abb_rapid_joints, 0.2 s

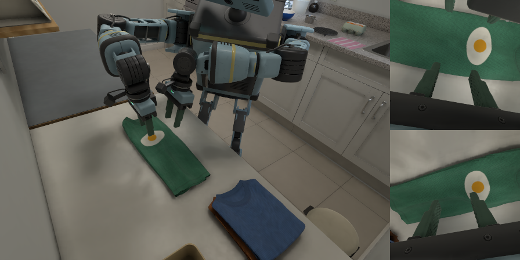R joints 133 34 -102 80 -72 88 87, 577 -198 127, -8 8 -99, -66 -75 0, 50. L joints 131 -4 -95 78 -86 77 -138, 506 -133 124, 17 -14 -97, -65 -76 0, 50. Torso joints 366. Base. Camera 1117 77 626, -75 -16 -65, -26 96 6
T_ROB_R: MoveAbsJ [133.5,33.6,-101.7,80.3,-71.6,88.1,86.6], vmax, fine, tool0;
T_ROB_R: g_MoveTo 49.6;
T_ROB_L: MoveAbsJ [131.3,-4.4,-95.1,77.6,-86.4,77.1,-138.5], vmax, fine, tool0;
T_ROB_L: g_MoveTo 49.6;
Set_torso [365.9];
Set_base [0.0,0.0,0.0];

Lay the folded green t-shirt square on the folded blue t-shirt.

T_ROB_R: MoveAbsJ [133.5,33.4,-101.7,80.2,-71.6,88.1,86.6], vmax, fine, tool0;
T_ROB_L: MoveAbsJ [131.3,-4.3,-95.1,77.7,-86.4,77.1,-138.5], vmax, fine, tool0;
Set_base [-1.2,-4.8,1.0];
